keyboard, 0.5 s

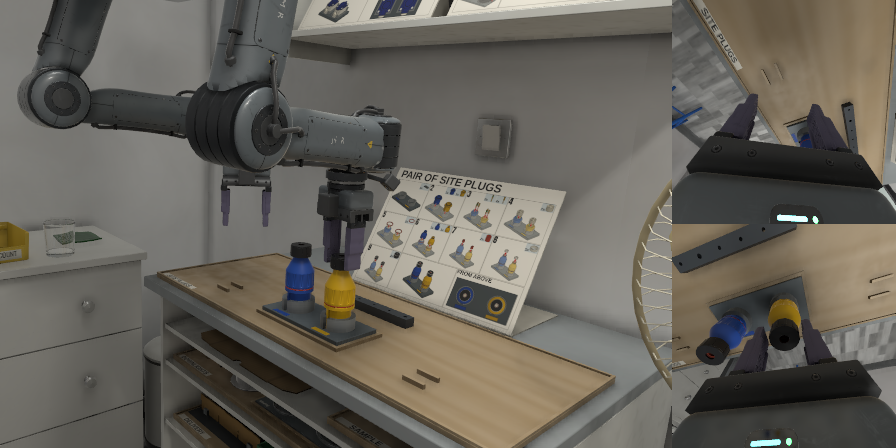R 24 252 946, 0 100 0, 60 0 -80, 48. L -175 237 1163, 0 100 0, 99 0 15, 70. Base. Camera 398, 1 20 98, 100 -6 0

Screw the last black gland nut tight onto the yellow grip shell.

R> w1 q38 x40
